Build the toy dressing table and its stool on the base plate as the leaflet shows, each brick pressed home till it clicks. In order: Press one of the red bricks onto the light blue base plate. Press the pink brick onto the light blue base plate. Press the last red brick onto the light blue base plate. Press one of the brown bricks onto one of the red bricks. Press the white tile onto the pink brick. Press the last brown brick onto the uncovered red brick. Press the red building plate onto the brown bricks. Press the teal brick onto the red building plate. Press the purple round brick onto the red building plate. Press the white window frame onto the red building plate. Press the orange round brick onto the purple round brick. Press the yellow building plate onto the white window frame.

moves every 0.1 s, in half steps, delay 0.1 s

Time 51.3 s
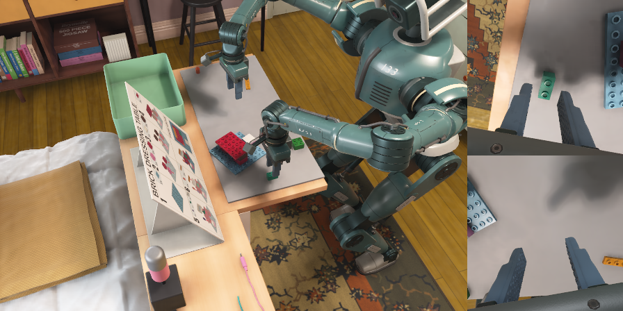C549 R494731527500600500461500592041e531676596 L521747451500600500467500594031e576673404

R504518605501520498500e540522581 L500500500
R504520605500520500497e544524577
R505522603500520500500
R504524605502520501500
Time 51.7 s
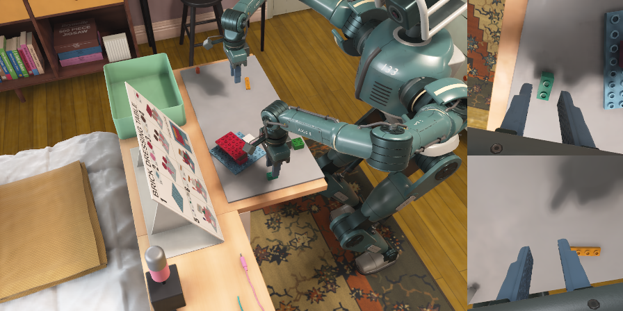C549 R495736550500600500475500597031e541681613 L521747451500600500467500594031e576673404

R503524602502520501500
R503526602500520500500
R503526598501518498500
R505524587501516498500
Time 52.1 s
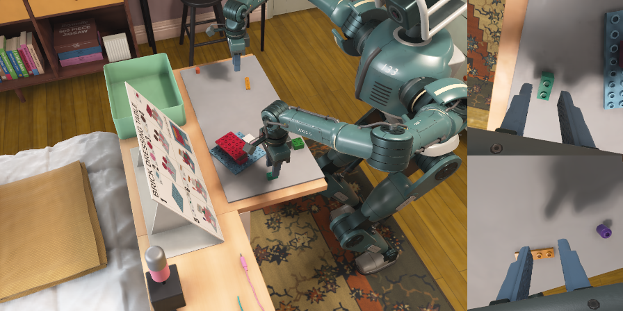C549 R496741572500600500490500599031e552688625 L521747451500600500467500594031e576673404

R503522570500512500500
R502518554502508501500
R500514537502504501500
R500510521
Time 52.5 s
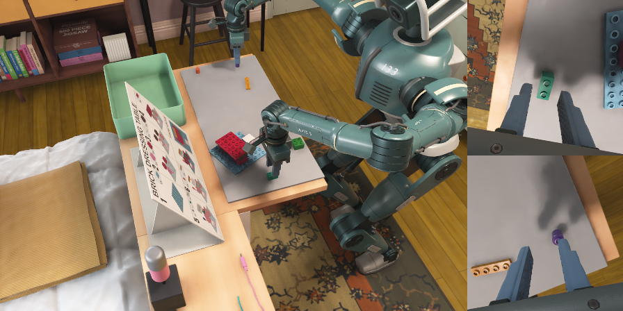C549 R497745587500600500498500600031e558693630 L521747451500600500467500594031e576673404

R500504509
hold
hold
hold
L500514500
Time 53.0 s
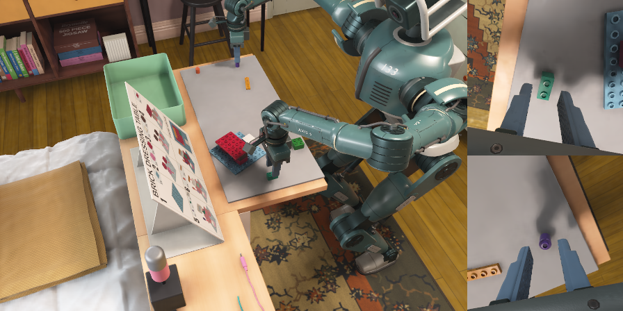C549 R497746588500600501498499600031e559693631 L521747451500600500467500594031e576673404

L500528500
L500532500
L500528500500500500469
L500518500
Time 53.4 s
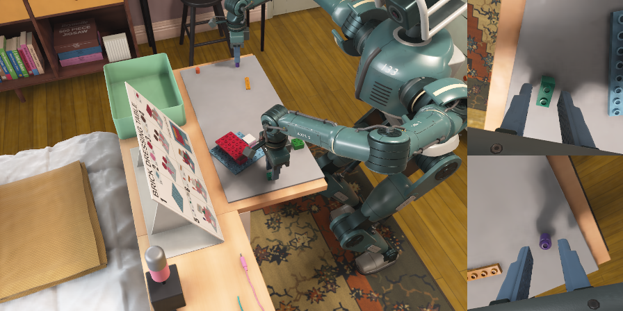C549 R497746588500600501498499600031e559693631 L521752451500600500467500594030e575676404

L500508500
hold
L500502500
hold
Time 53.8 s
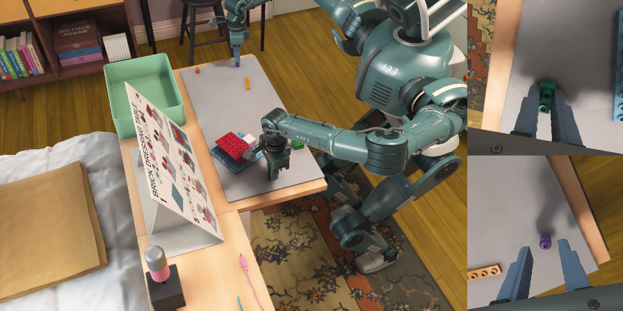C549 R497746588500600501498499600031e559693631 L521754451500600500467500594014e575676404

hold
L499490502e501492503
L498474504e505482503
L492454510500504500500e501478510
L486442517500510500500e496478516
L477444526500522500500e488480525
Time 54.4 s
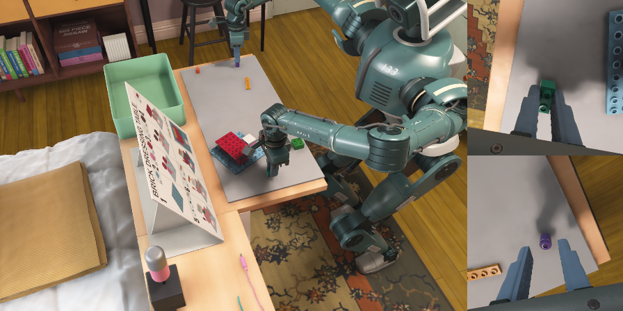C549 R497746588500600501498499600031e559693631 L520747452500600500469500595014e575672406

L471454532500530500500
L470466534500534500500
R500500500 L471476532500536500500
L473484533500536500500
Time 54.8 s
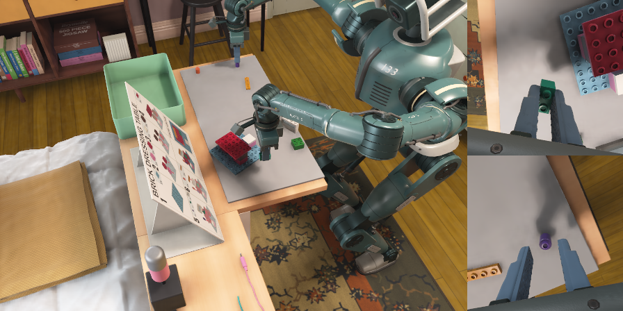C549 R497746588500600501498499600031e559693631 L514737459500600500491500600014e570671413

L474488531500536500500
L474492531500536500500
L472494530500534500500
L472496530500534500500
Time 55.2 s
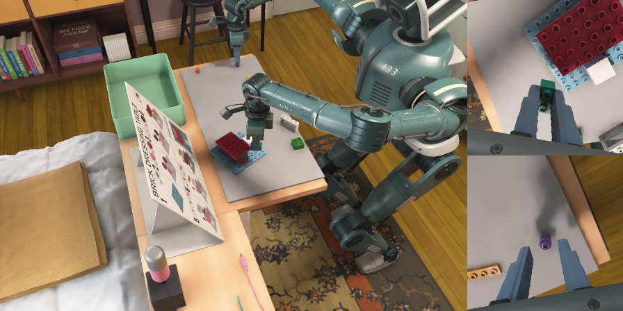C549 R497746588500600501498499600031e559693631 L508735466500600500518500598014e565673420

L474496531501536503500e481504535
L475500529501536503500e481506535
L473502528500534500500e482510536
L472504530500534500500
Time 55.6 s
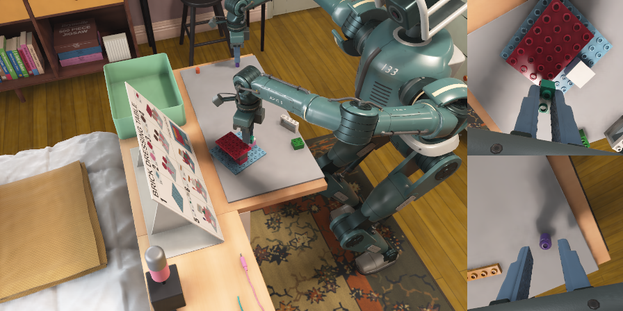C549 R497746588500600501498499600031e559693631 L502734472500600500543500590014e561675428

L474502531499534502500
L475504529499534502500
L476506528500532500500
L478508524500526500500
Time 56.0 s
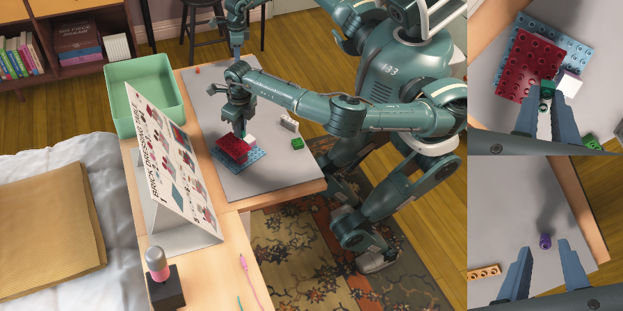C549 R497746588500600501498499600031e559693631 L496735479500600500565500576014e557678436

L481508522500522500500
L484508516500516500500
L488510514501510503500
L493514508
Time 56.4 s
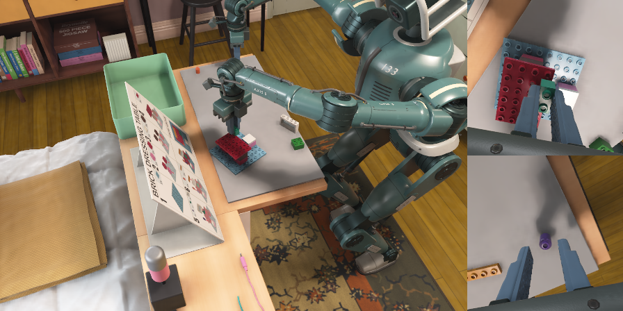C549 R497746588500600501498499600031e559693631 L492737483500600500575500566014e555681442

L499514502500500500500
L500512500
L500508500
hold
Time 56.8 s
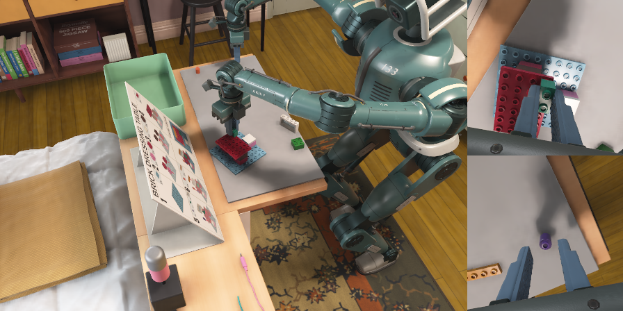C549 R497746588500600501498499600031e559693631 L492740484500600500576500566014e555682442

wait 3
L500500500
L500498500
L500500500
L498502499
hold
L500502500
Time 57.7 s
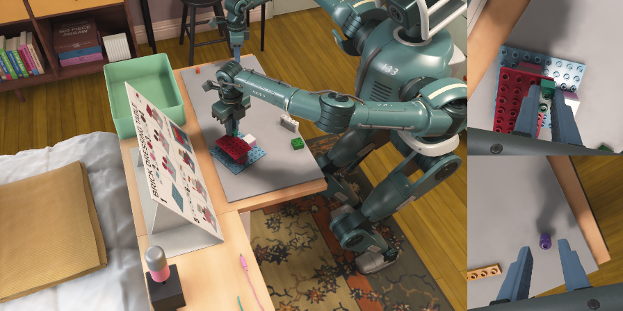C549 R497746588500600501498499600031e559693631 L492740483500600500576500566014e555683442

L500502500498500499500
hold
hold
L500510500
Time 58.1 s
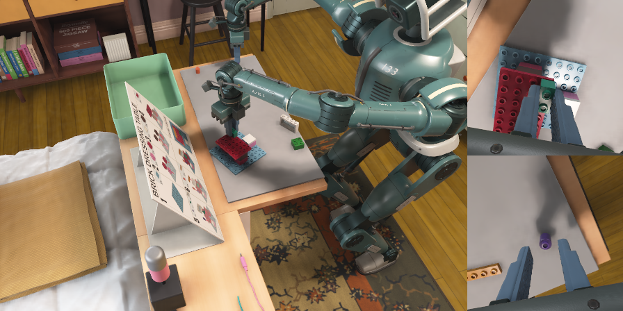C549 R497746588500600501498499600031e559693631 L492740483500600500576500566014e555683443

L500518500
L500516500
hold
hold
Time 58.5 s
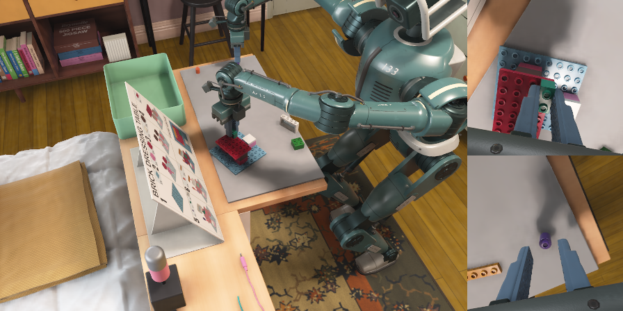C549 R497746588500600501498499600031e559693631 L492741483500600500575501566014e554683443

R498514499 L500506500
R500528500 L500502500501502498510
R500532500 L500500500
R500528500500500500469
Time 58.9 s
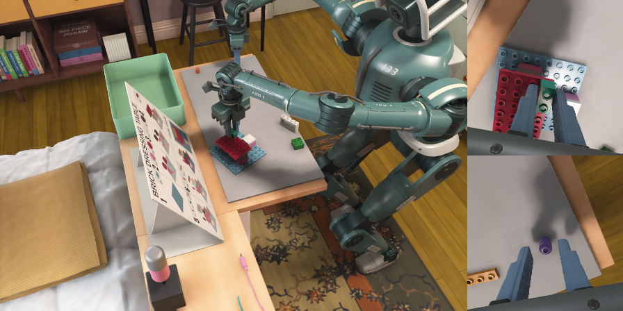C549 R497751588500600501498499600031e559694631 L492741483500600500576500565024e554683443

R500518500
R500508500
hold
R500502500
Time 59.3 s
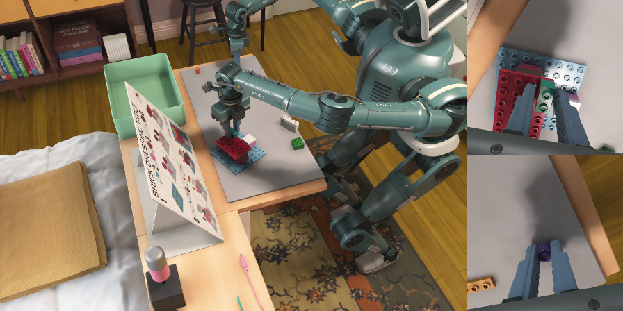C549 R497753588500600501498499600014e559694631 L492741483500600500576500565024e554683443

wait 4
R500496491 L501488498e504484502
R501488478e490486492 L505474496e506478497
R504480456 L518460487500498500500
R505478437 L532454474
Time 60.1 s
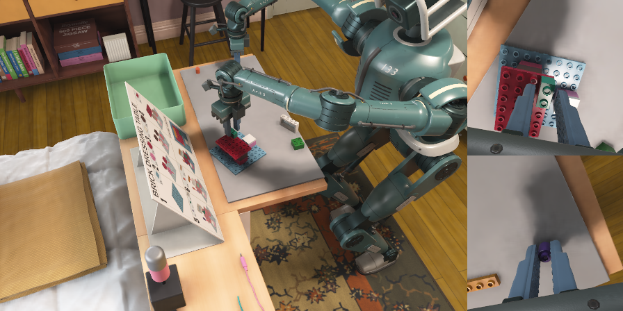C549 R497752585500600501498499600014e557692629 L493737483500600500576500565024e556679441

R504478418 L550454459500498500500
R504478406 L566462447500498500503
R505478400 L575472439500496500500e547466407
R508480399 L577480440501496498500e553472413
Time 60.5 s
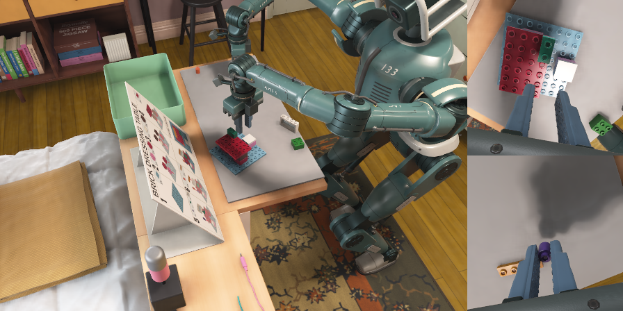C549 R498747567500600501498499600014e547686621 L504728473499600500575501566027e564672423

R506480398 L579488439501496498500e555480416
R505482400 L579496436499496497500e561488419
R505482400 L580498434499494497500
R505484400 L579500436501494498503
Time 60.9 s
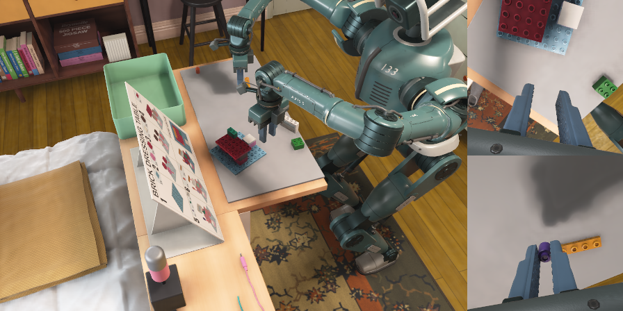C549 R499743545500600501498499600014e536680607 L521726460500600500573500569027e577669406

R506484398e459476420 L579504436500496500500
R505486400e465476419 L579506436498496499500
R505486400e469480415 L578508438499496497500
R506488398 L578510438501496498500
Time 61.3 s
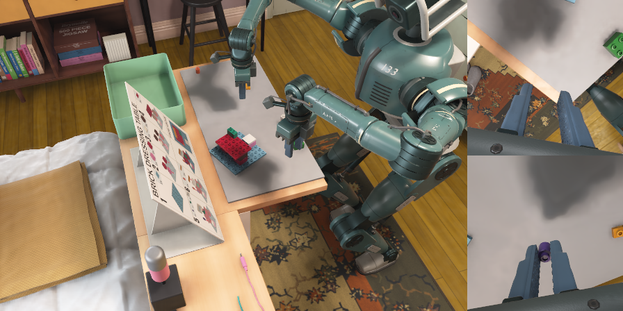C549 R500739523500600501498499600014e528676589 L539726447500600500570500571030e593671391

R505488400 L573512442501496498500
R505488400 L566512447498496499500
R505490400 L554512456498496499500e564518471
R504490397 L542510466e552514481
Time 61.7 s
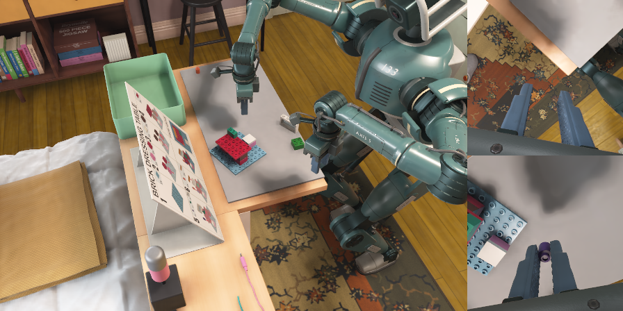C549 R502737501500600501498499600014e524674569 L554729435500600500568500573030e609676382

R504492402 L528508479
R504498411 L516506488
R502502421 L506504494
R503504436
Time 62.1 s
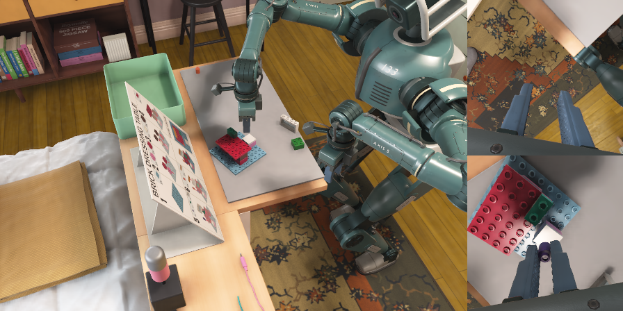C549 R502736480500600501498499600014e524676549 L559730431500600500567500574030e615678380

R502508455
R500512475
R500514488
R499514497
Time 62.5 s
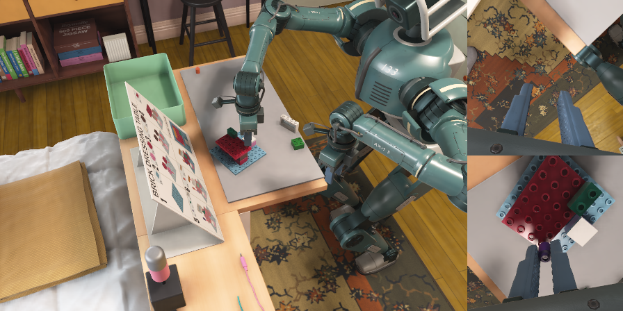C549 R503737471500600501498499600014e525678543 L559730430500600500567500574030e614678380

R500512500
R500508500
R500504500
hold
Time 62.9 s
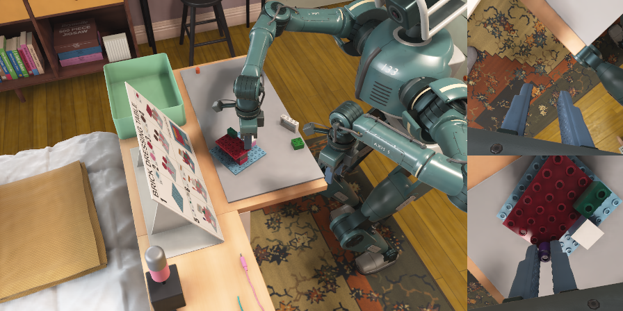C549 R503739471499600500498500600014e525679543 L559730430500600500567500574030e614678380

hold
R499508502e501496498
R499514502
R499514502
hold
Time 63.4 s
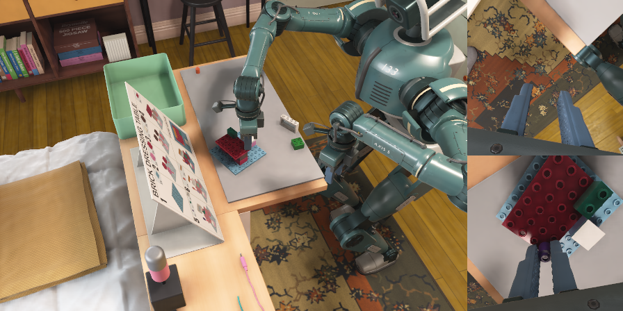C549 R503740471499600500498500600014e525678543 L559730430500600500567500574030e614678380

hold
R499506502
R499502502502500501510
hold
R500498500
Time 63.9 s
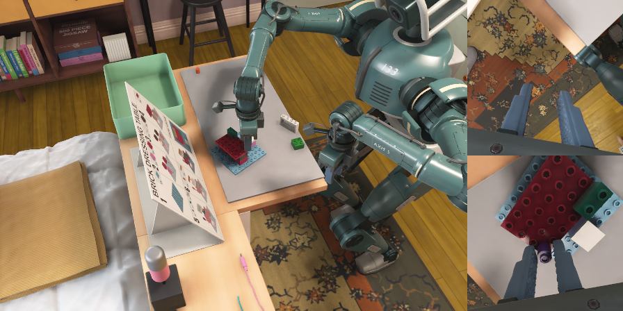C549 R503741471499600501498499600024e525678543 L559731430500600500567500574030e614678380

hold
R500496500
R500486500
R499472502
